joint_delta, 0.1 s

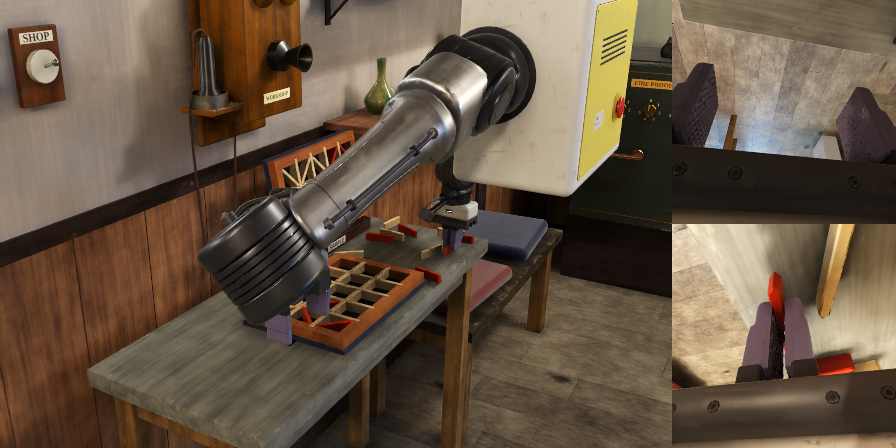R joints 47 72 -99 119 48 -56 -24, 288 -362 30, 0 0 -100, 100 -8 0, 7. L joints 20 72 -58 140 51 -82 66, 260 300 139, 0 -1 -100, 1 -100 1, 94. Torso joints 346. Camera -315 1119 668, 49 -80 -35, -85 -53 -1

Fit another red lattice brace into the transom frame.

R521505512549513454493493 L500502501500501501498500
